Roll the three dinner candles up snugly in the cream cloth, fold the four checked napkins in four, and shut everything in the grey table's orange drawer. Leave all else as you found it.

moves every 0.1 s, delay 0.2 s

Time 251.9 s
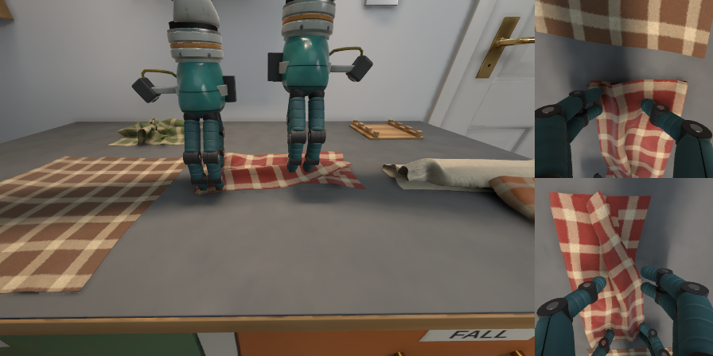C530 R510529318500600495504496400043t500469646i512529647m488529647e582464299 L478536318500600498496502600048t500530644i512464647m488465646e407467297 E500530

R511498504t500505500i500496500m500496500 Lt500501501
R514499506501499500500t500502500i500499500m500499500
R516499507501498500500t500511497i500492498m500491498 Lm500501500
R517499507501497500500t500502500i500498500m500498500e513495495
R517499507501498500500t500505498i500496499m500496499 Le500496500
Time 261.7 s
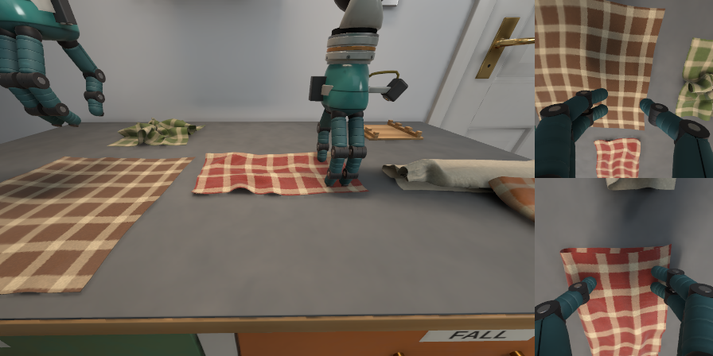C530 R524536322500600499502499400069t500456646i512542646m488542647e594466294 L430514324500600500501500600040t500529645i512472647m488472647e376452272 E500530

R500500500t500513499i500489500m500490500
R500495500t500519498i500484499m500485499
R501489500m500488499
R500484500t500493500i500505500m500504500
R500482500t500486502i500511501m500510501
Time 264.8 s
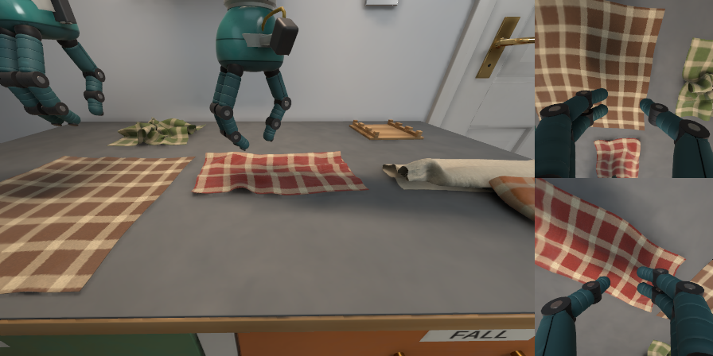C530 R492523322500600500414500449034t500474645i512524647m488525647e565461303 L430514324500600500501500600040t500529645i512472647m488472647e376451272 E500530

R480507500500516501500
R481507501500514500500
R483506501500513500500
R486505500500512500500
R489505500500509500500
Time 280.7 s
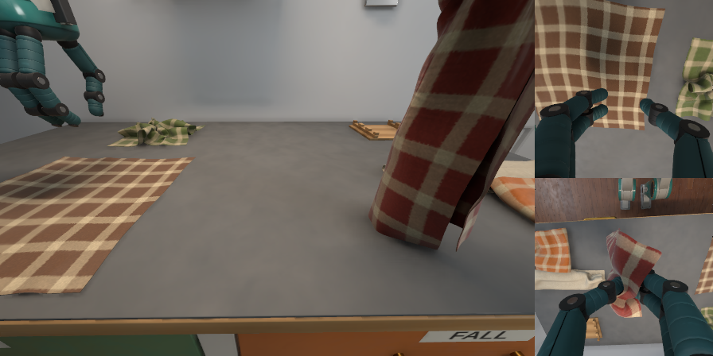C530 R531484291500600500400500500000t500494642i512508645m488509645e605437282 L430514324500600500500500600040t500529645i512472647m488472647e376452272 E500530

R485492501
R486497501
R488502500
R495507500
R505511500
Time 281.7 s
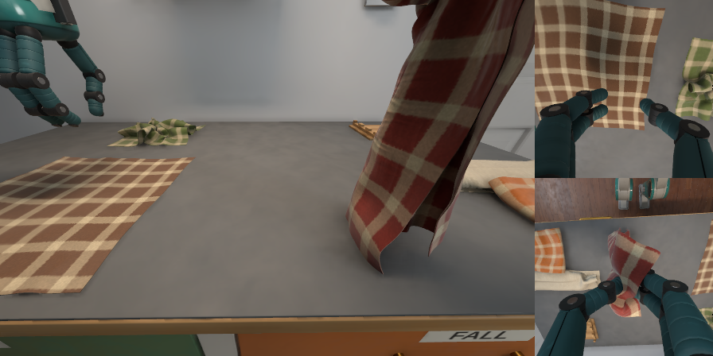C530 R526486291500600500400500500000t500494642i512508645m488509645e602438285 L430514324500600500501500600040t500529645i512472647m488472647e376451272 E500530

R516513500
R516512500
R516512500
R516513500e515502486
R515514500
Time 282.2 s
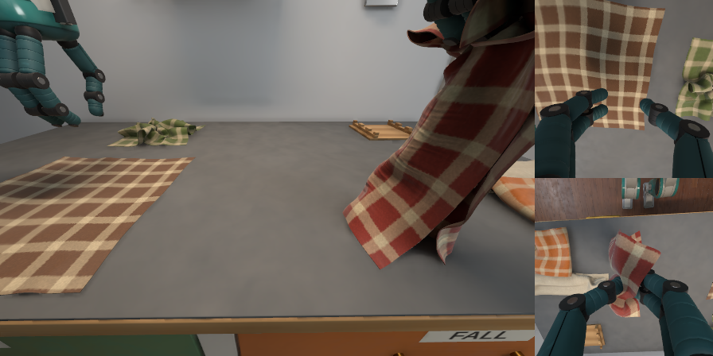C530 R536493291500600500400500499000t500494642i512508645m488509645e611442279 L430514324500600500501500600040t500529645i512472647m488472647e376451272 E500530

R516515500
R517516500
R519517500
R519518499
R519518500
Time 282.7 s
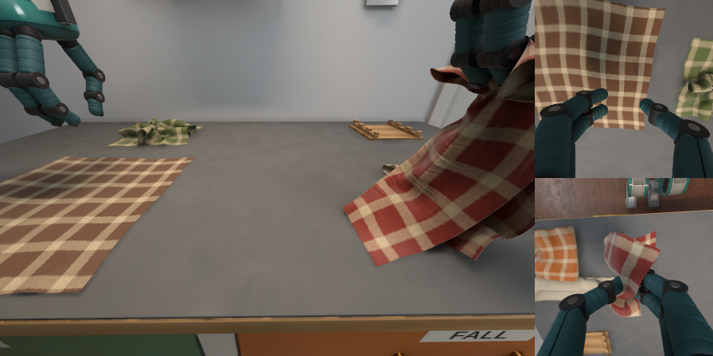C530 R545501291500600500400500499000t500494642i512508645m488509645e619445272 L430514324500600500501500600040t500529645i512472647m488472647e376451272 E500530

R519518500
R518518500
R516517500
R513513500
R511510500
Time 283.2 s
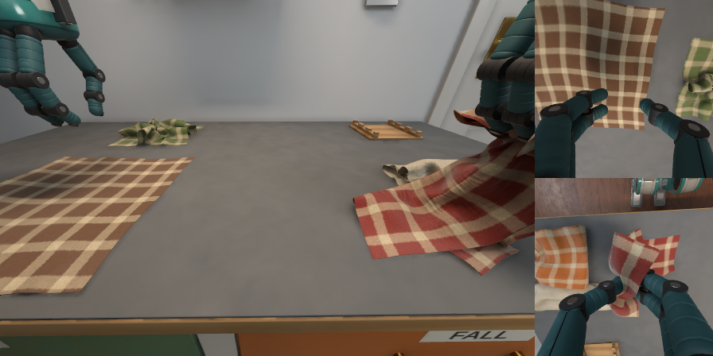C530 R556511291499600500400499499000t500494642i512508645m488509645e626448262 L430514324500600500501500600040t500529645i512472647m488472647e376451272 E500530

R507506500
hold
R500500500500500499500
hold
hold
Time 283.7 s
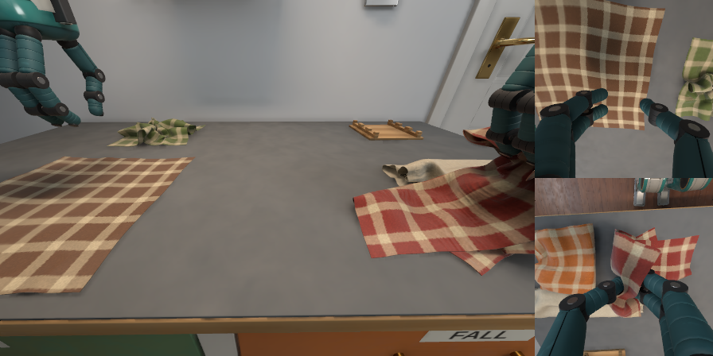C530 R560516291499600500400499500000t500494642i512508645m488509645e628448258 L430514324500600500500500600040t500529645i512472647m488472647e376451272 E500530

hold
R493493500
R486485500
R481479500
R478476500
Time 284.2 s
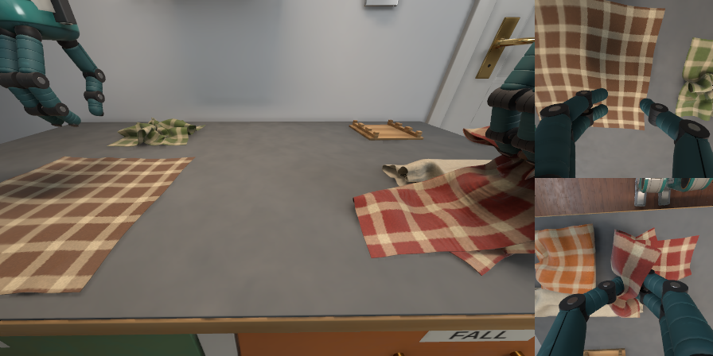C530 R559515291500600500400500500000t500494642i512508645m488509645e627449259 L430514324500600500501500600040t500529645i512472647m488472647e376451272 E500530

R476474500
R475473500e482489521 Le500500500
R473474500500500501500
R472476500
R471478500
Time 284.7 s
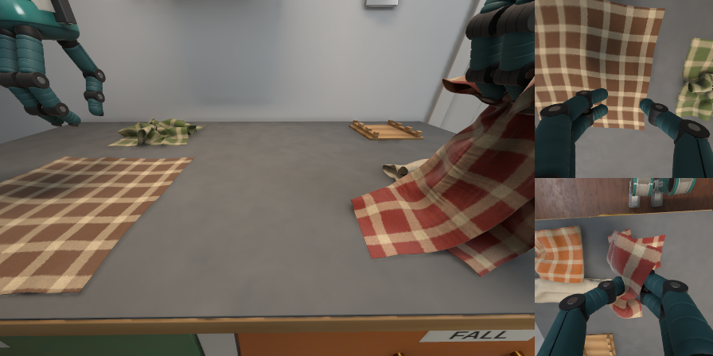C530 R547502291501600500400501499000t500494642i512508645m488509645e620445270 L430514324499600500501500600040t500529645i512472647m488472647e376451272 E500530

R470479501
R468479500
R465479500 L500500500
R464481500
R464483500e464485516
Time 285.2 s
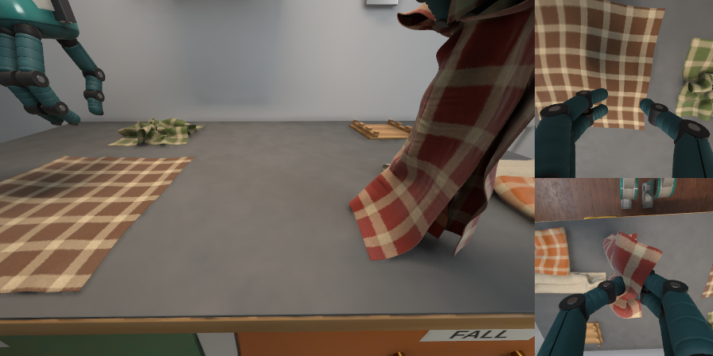C530 R531489291500600500400500500000t500494642i512508645m488509645e606440283 L430514324499600500501500600040t500529645i512472647m488472647e376451272 E500530

R464486500
R464490500
R463493500
R462496501500500501500
R460497501
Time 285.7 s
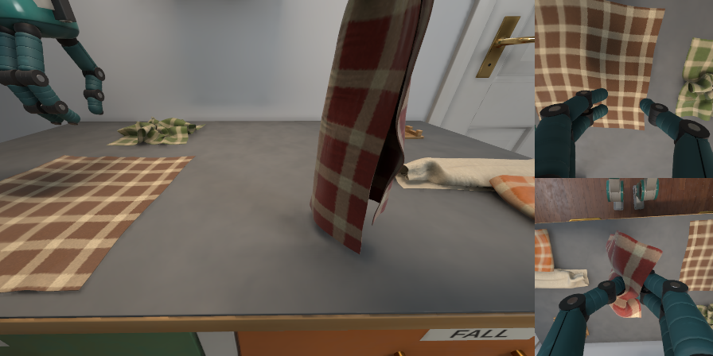C530 R513481291501600500400501500000t500494642i512508645m488509645e586433292 L430514324499600500501500600040t500529645i512472647m488472647e376451273 E500530

R462498500
R470499500
R480500500
R493502500
R504505500
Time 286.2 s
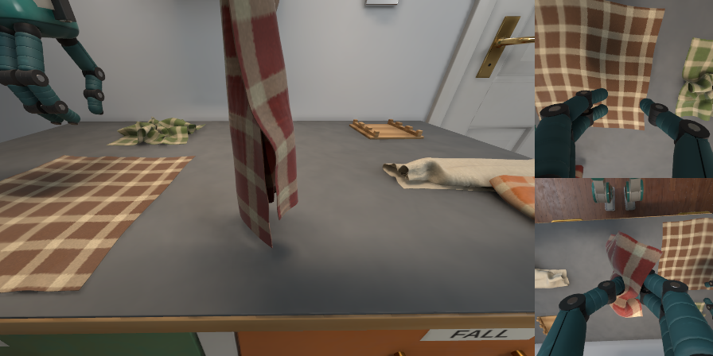C530 R491479291500600500400500500000t500494642i512508645m488509645e566431297 L430514324500600500501500600040t500529645i512472647m488472647e376451273 E500530

R513509500e514502499
R517512500
R519513500
R520512500
R520512500
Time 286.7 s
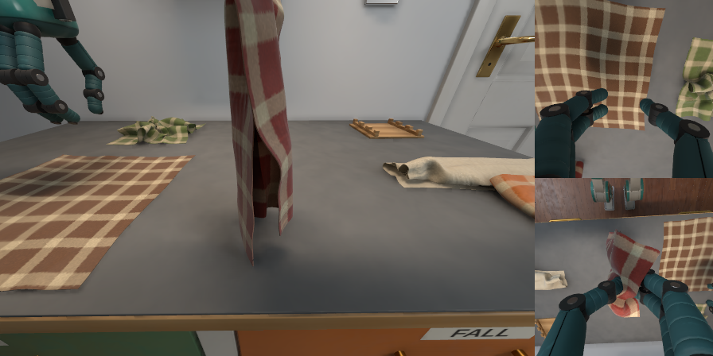C530 R494482291500600501400500500000t500494642i512508645m488509645e569432297 L430513324500600500501500600040t500529645i512472647m488472647e376451273 E500530

R520511500
R522511500
R524511500
R525510500500500499500
R526510500
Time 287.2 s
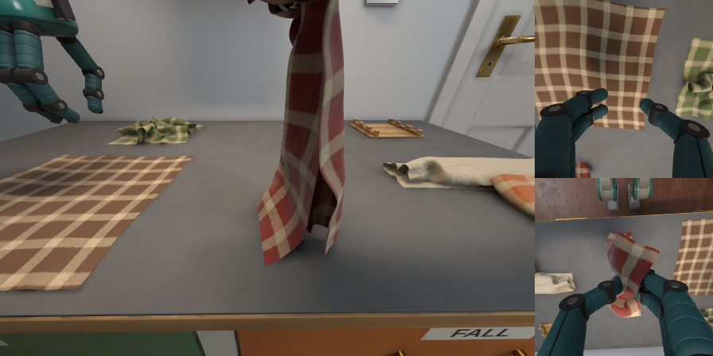C530 R505488291500600500400500500000t500494642i512508645m488509645e581437296 L430513324500600500501500600040t500529645i512472647m488472647e376451273 E500530

R526511500e527503489
R526511500e527504488
R527510500
R528511500
R528510500
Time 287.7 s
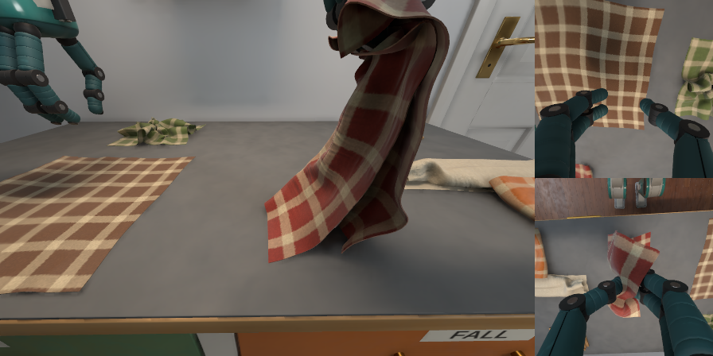C530 R519495291500600501400500499000t500494642i512508645m488509645e595440290 L430513324500600500500500600040t500529645i512472647m488472647e376451272 E500530

R529510500
R530510500
R530510500
R528510499
R527509500
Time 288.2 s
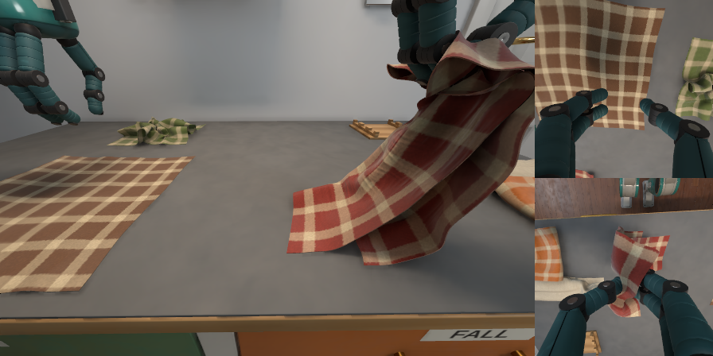C530 R535500291500600500400500500000t500494642i512508645m488509645e610444281 L430514324500600500501500600040t500529645i512472647m488472647e376451272 E500530

R528508500500500499500
R528508500e520498474
R528509500e519495472
R528509500e516497473
R526508500
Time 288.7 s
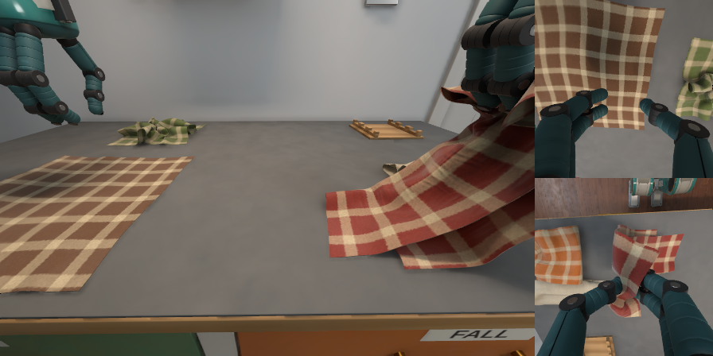C530 R550505291500600500400500500000t500494642i512508645m488509645e622446267 L430514324500600500501500600040t500529645i512472647m488472647e376451272 E500530

R524507499
R520505500
R515504500
R508502500
hold
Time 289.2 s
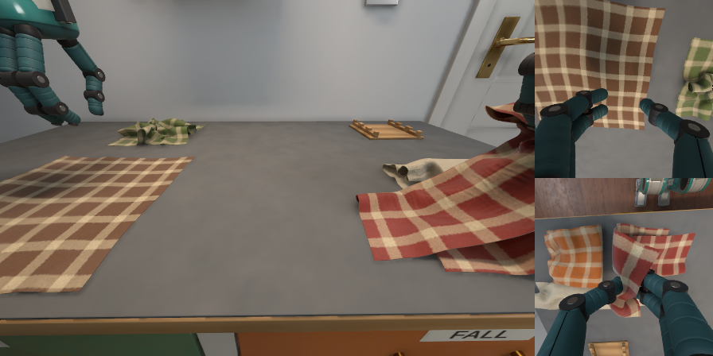C530 R564510291500600500400500499000t500494642i512508645m488509645e629444254 L430514324500600500500500600040t500529645i512472647m488472647e376451272 E500530

hold
R505504500
R511509500
R515512500
R518513500
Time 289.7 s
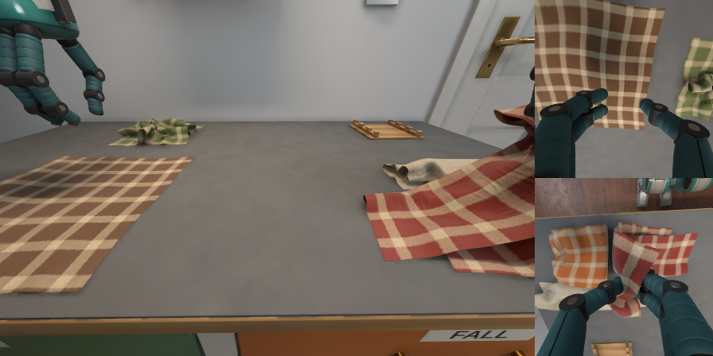C530 R567511291500600500400500499000t500494642i512508645m488509645e631444251 L430514324500600500500500600040t500529645i512472647m488472647e376451272 E500530

R518513500
R518513500
R518512500
R518511500
R518511500
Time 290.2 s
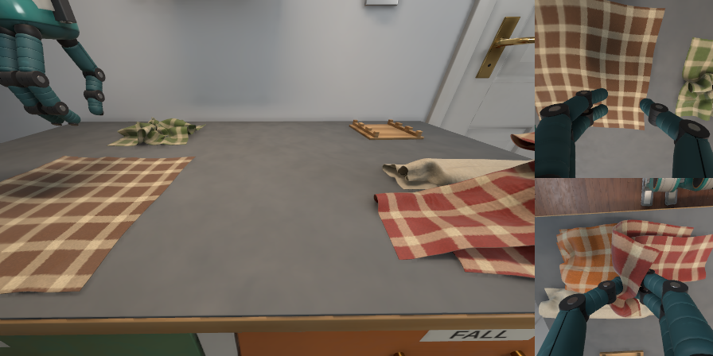C530 R576518291500600500400500500000t500494642i512508645m488508645e633444244 L430514324500600500501500600040t500529645i512472647m488472647e376451272 E500530

R517510500
R514508500
R511506500
R506503500
R502501500
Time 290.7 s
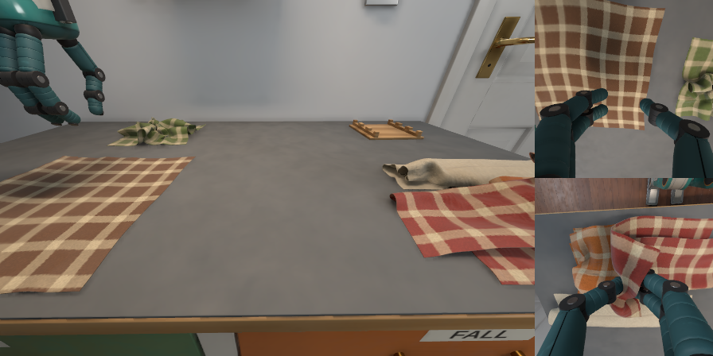C530 R585524291500600500400500500000t500494642i512508645m488508645e634443237 L430514324500600500501500600040t500529645i512472647m488472647e376451272 E500530

hold
hold
R494490501
R488479503
R483470505
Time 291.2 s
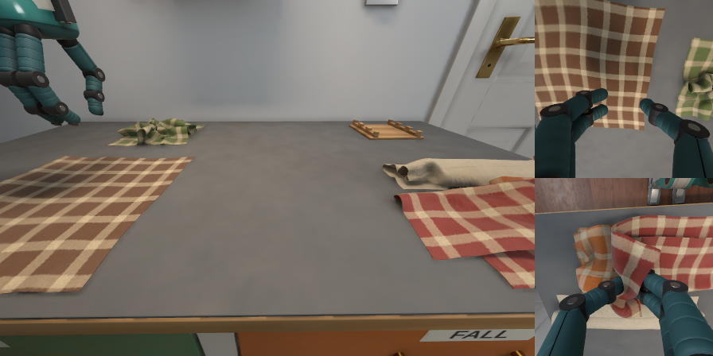C530 R587524291500600500400500500000t500494642i512508645m488508645e634443236 L430514324500600500500500600040t500529645i512472647m488472647e376451272 E500530

R482467505
R481466505
R482467503
R484467502
R485468501
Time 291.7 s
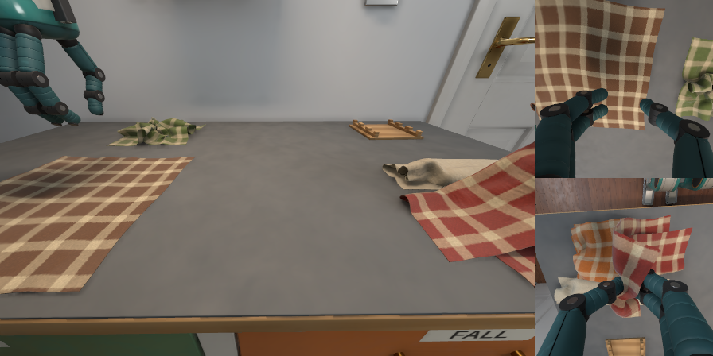C530 R577507293500600500400500500000t500494642i512508645m488508645e633442241 L430514324500600500501500600040t500529645i512472647m488472647e376451272 E500530

R485469500
R486470500e494494513
R486470500e493492513
R485472500
R483475500
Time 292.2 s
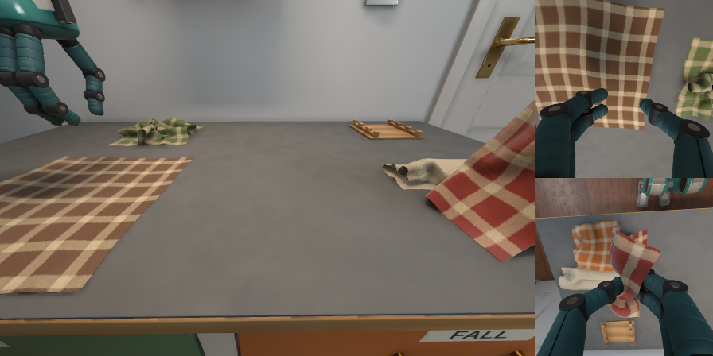C530 R569490294500600500400500499000t500494642i512508645m488508645e630440249 L430514324500600500501500600040t500529645i512472647m488472647e376451272 E500530

R481478500
R480491500
R480505500
R480514500
R479518500500500501500
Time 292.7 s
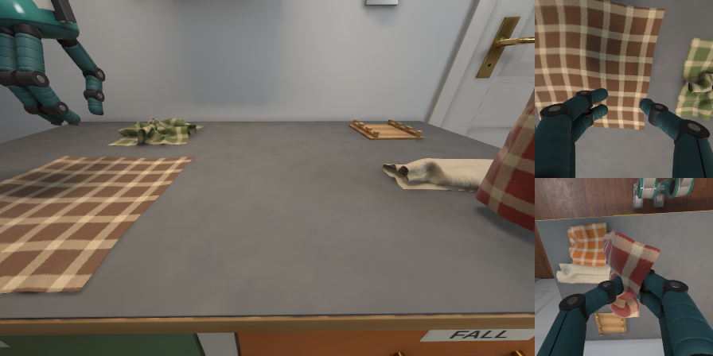C530 R559480294500600500400500500000t500494642i512508645m488508645e625437258 L430514324500600500501500600040t500529645i512472647m488472647e376451272 E500530

R476518501
R473518501
R470519500e481505526
R468520500e477504527
R468519501
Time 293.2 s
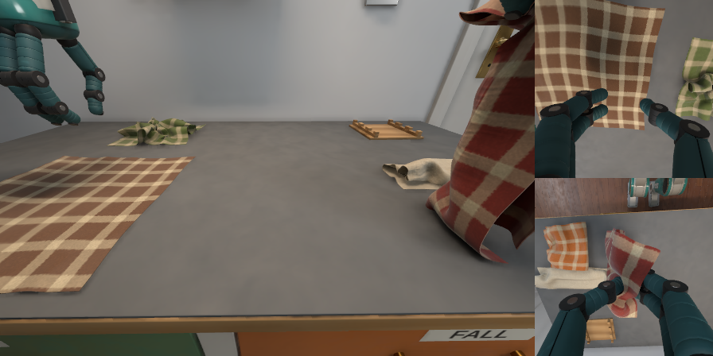C530 R546490294500600500400500500000t500494642i512508645m488508645e619440270 L430514324499600500501500600040t500529645i512472647m488472647e376451273 E500530

R469519501
R472518500
R475517500
R476517500
R477516500
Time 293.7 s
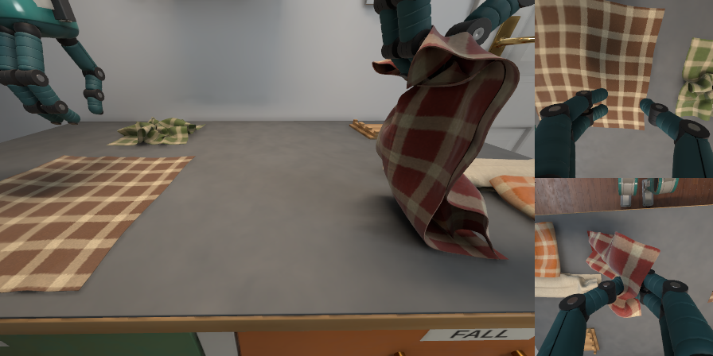C530 R530500294500600500400500500000t500494642i512508645m488508645e606444284 L430514324499600500501500600040t500529645i512472647m488472647e376451272 E500530

R478516500
R478517500
R478517500
R478517501
R477518501e478507510
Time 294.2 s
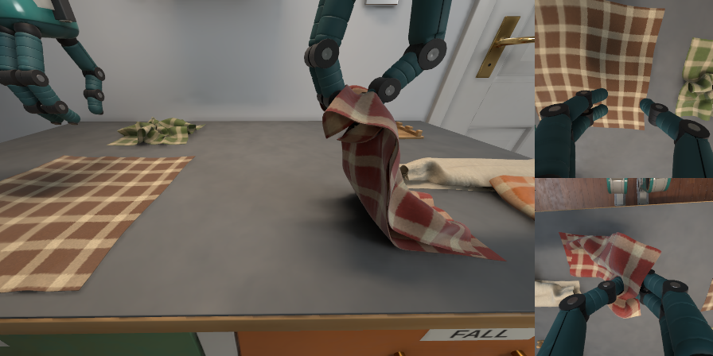C530 R517509294500600500400500499000t500494642i512508645m488508645e594449293 L430514324499600500501500600040t500529645i512472647m488472647e376451273 E500530

R477520500e477510510
R477521500e477512509
R478522500
R479519500
R482520500
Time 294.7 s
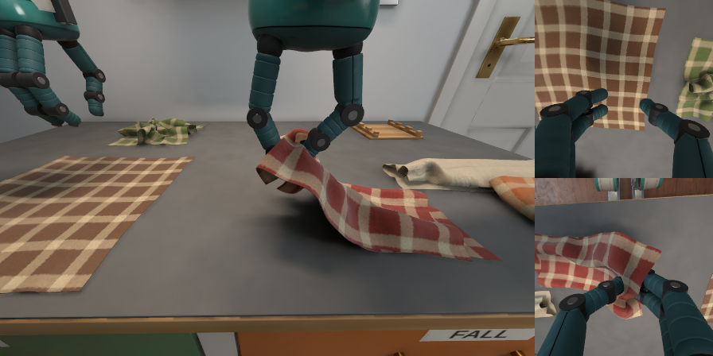C530 R505520294500600500400500499000t500494642i512508645m488508645e581456299 L430514324500600500500500600040t500529645i512472647m488472647e376451273 E500530

R484518500
R487517500
R489515500
R492512500
R496507500
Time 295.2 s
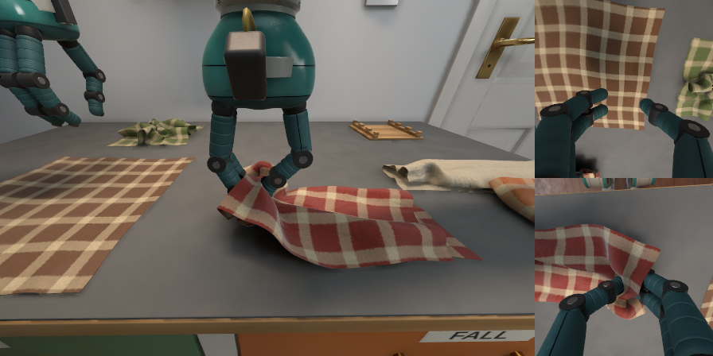C530 R497529294500600500400500499000t500494642i512508645m488508645e571463302 L430514324500600500500500600040t500529645i512472647m488472647e376451272 E500530

hold
hold
hold
hold
R499503500
R499506500
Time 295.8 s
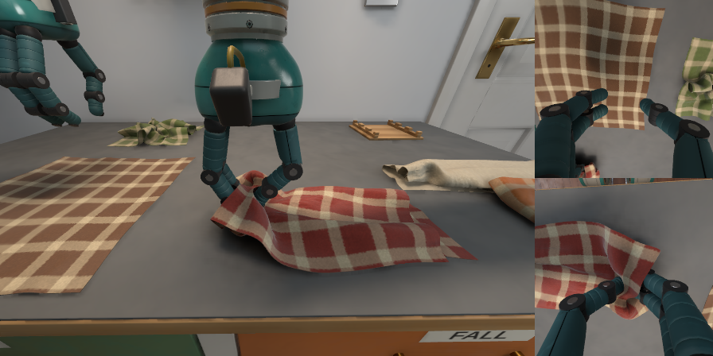C530 R494533294500600501400500499000t500494642i512508645m488508645e569465302 L430514324500600500501500600040t500529645i512472647m488472647e376451272 E500530

R499507500
R499506500i500484493
R498504500t500511494i500489495m500489495
R497502500t500499500i500499499m500499499
R496500500t500487503i500509501m500509501
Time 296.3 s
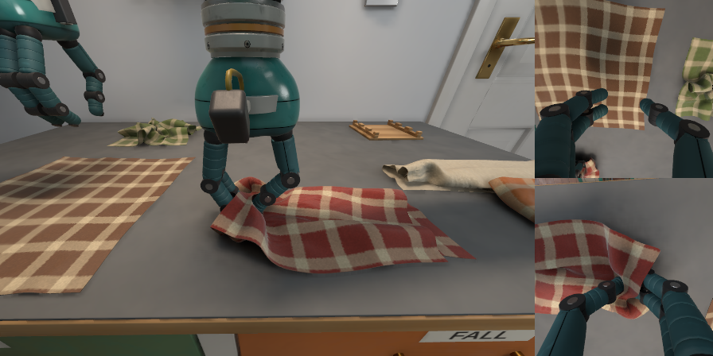C530 R494536294500600501400500499000t500494642i512508645m488509645e569466302 L430514324500600500500500600040t500529645i512472647m488472647e376451272 E500530

R496499500t500489503i500508501m500508501
R496499500t500483503i500514502m500514502
R496500500t500493501i500506501m500505501
R496500500t500490500i500509500m500509500
R496500500t500495500i500504500m500504500
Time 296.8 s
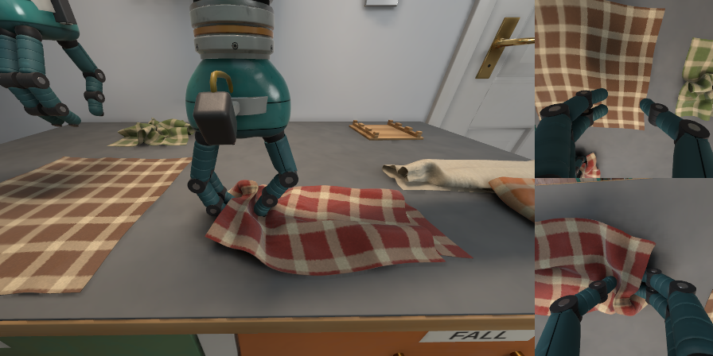C530 R492536294500600501400500499017t500482645i512517646m488517646e567467302 L430514324500600500500500600040t500529645i512472647m488472647e376451272 E500530

R496500500t500489500i500508500m500508500
R496499500t500495500i500504500m500504500
R496499500t500492500i500508500m500508500
R496500500t500497500i500505500m500505500
Rt500497500i500505500m500505500
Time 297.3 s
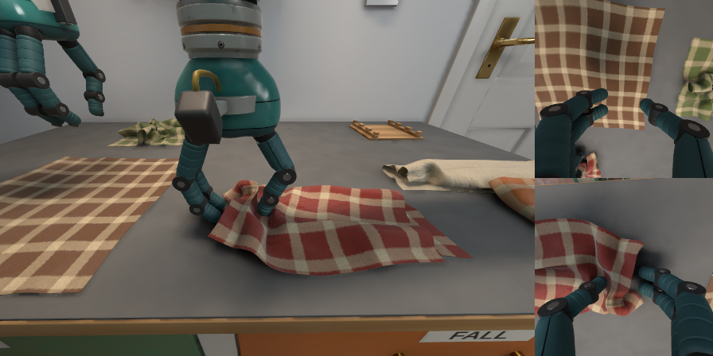C530 R490535294500600501400500499041t500469645i512527647m488527647e564467302 L430514324500600500501500600040t500529645i512472647m488472647e376451272 E500530

R499500500
hold
R500498500
R500488500
R500477500
R500474500
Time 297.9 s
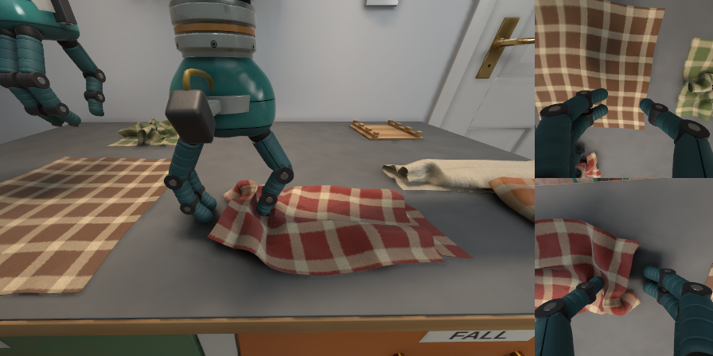C530 R489535294500600501400500499050t500466645i512533647m488533647e563467303 L430514324500600500501500600040t500529645i512472647m488472647e376451272 E500530

R500477500t500503500i500497500m500497500e501484500
R502484500500499500500t500504499m500496499e502488500
R504492500500497500500t500502500m500498500e504494500
R507496499499493500500t500505499i500496499m500496499e507497499
R510496499500490500500t500500501i500499500m500500501
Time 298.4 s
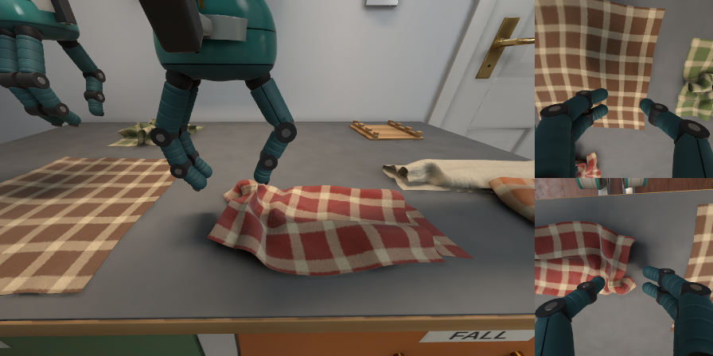C530 R489524294500600501400500499046t500468645i512531647m488531647e564460303 L430514324500600500500500600040t500529645i512472647m488472647e376451272 E500530

R513497499500488500500m500501500
R515498499500486500500i500501500
R517497499500483500500i500501500
R518498499500482500500
R519498499500482499500
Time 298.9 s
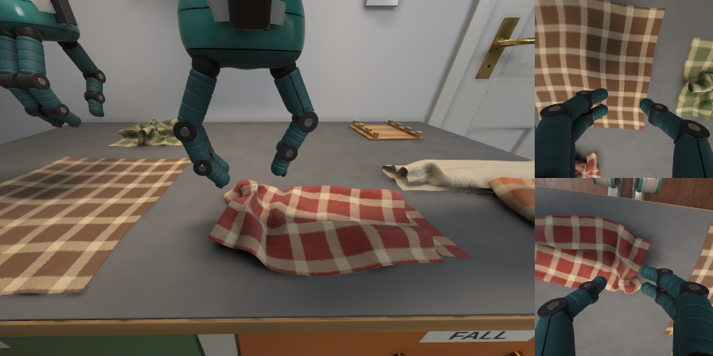C530 R495522294500600500402500480044t500469646i512529646m488530647e570458302 L430514324500600500500500600040t500529645i512472647m488472647e376451272 E500530

R519498499500481499500
R518499498500481500500
R517500498500482500500
R516500499500483500500
R514499499500484500500
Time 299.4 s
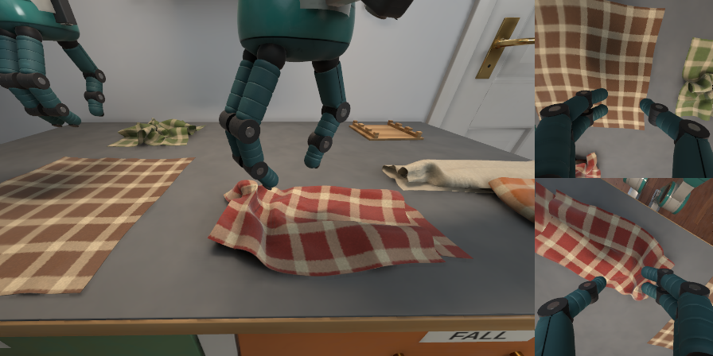C530 R505521293500600500415500447044t500469646i512530646m488530646e580458299 L430514324500600500501500600040t500529645i512472647m488472647e376451272 E500530

R513500499500484500500
R512501499500485499500
R511502499500485499500
R511503499500485500500
R512504499500484500500
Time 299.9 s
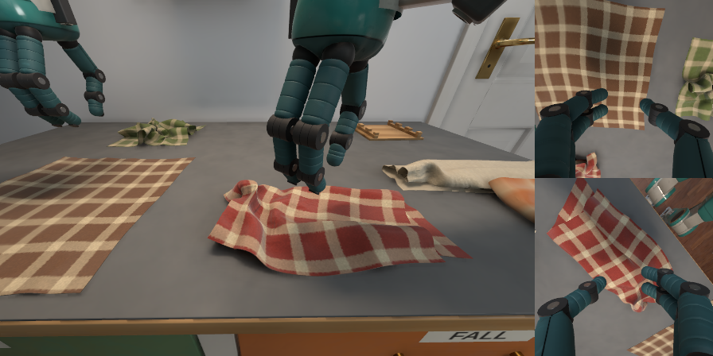C530 R512521292499600500435500424044t500469646i512530646m488530646e588458297 L430514324500600500500500600040t500529645i512472647m488472647e376451272 E500530

R512504498500484500500e511498495
R511504498500484500500
R510504498500484499500
R510505498500485500500
R510506499500486500500
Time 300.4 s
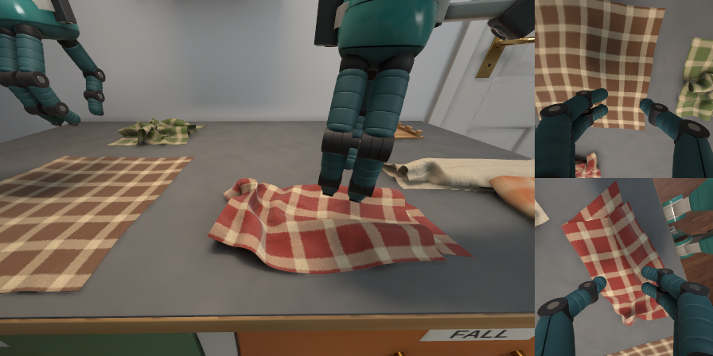C530 R519522291499600500461500408044t500469646i512530646m488530646e595458294 L430514324500600500501500600040t500529645i512472647m488472647e376451273 E500530

R509505499500487500500
R508504498500487500500
R508504498500488500500
R507504499500490499500
R506503500500492499500
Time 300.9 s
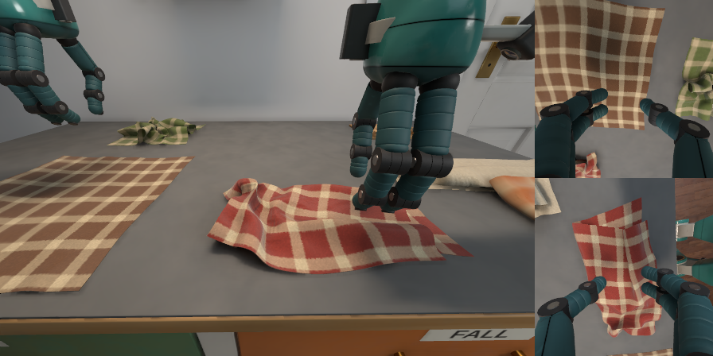C530 R524525290499600500487500401044t500469646i512530646m488530646e599459291 L430514324500600500501500600040t500529645i512472647m488472647e376451272 E500530

R504502500500494500500
R502502499
R501501499500499500500
hold
hold
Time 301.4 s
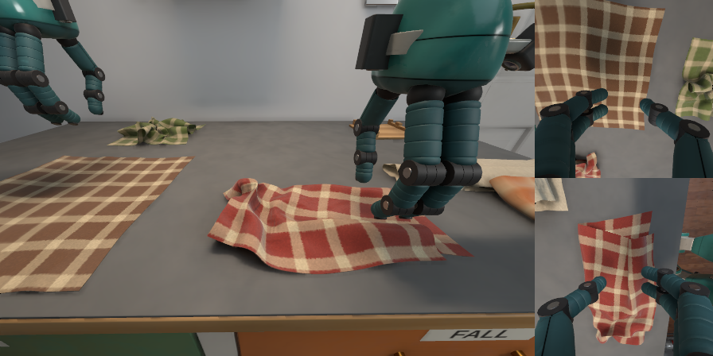C530 R526526290499600500500500400044t500469646i512530646m488530646e602459290 L430514324500600500500500600040t500529645i512472647m488472647e376451272 E500530

R500503498t500505500i500496500m500496500
R501507496t500506500i500495500m500495500
R501509495499500500500
R501510495499501500500t500503499i500499500m500499500
R501510496t500507498i500495499m500495499
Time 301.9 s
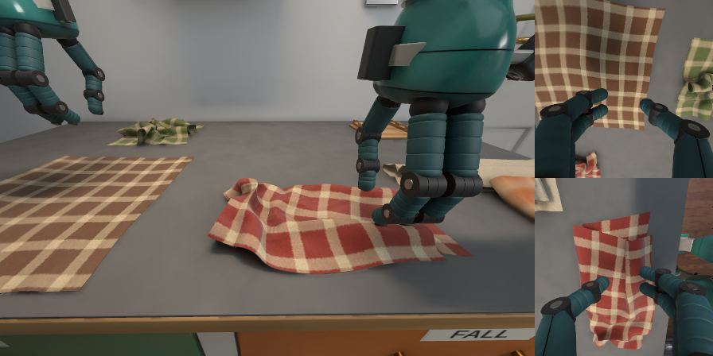C530 R527528289500600500500500400036t500473646i512526646m488527646e602460290 L430514324500600500501500600040t500529645i512472647m488472647e376451272 E500530

R501509497t500501500i500499500m500498500
R500508498t500499500
R500507499t500497501
R500507500
R500506500
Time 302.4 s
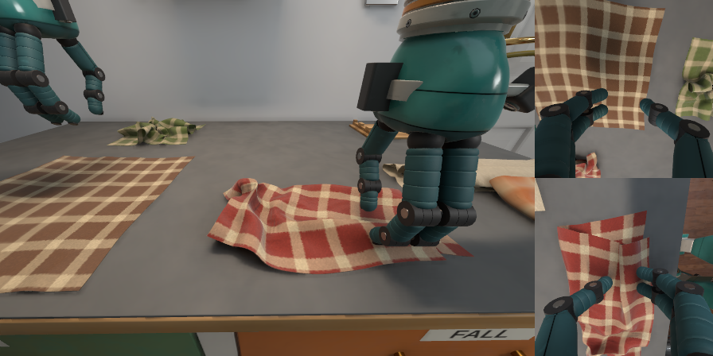C530 R527533287500600499499499400031t500476645i512524646m488524646e602464289 L430514324500600500501500600040t500529645i512472647m488472647e376451272 E500530

R500505500
R500503501t500498500i500502500m500502500
R501502502500499500500
R503502503500498500500t500495500i500504500m500504500
R504501504500497500500t500494500i500504500m500505500
